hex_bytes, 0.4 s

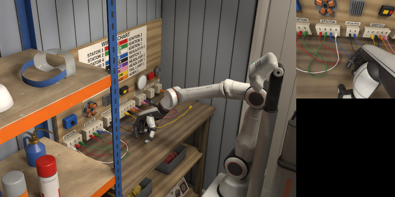R -27 960 1460, -25 89 -38, -58 18 80, 37, tips 21 26 166, 21 107 167, 9 62 105, -14 57 94, -31 55 85. Base. Camera 1011, 0 45 89, 100 -1 0

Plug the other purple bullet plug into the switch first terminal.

7818E36927B880B7DDD5182589D76C82A77477C800800800800800800800800800800800800
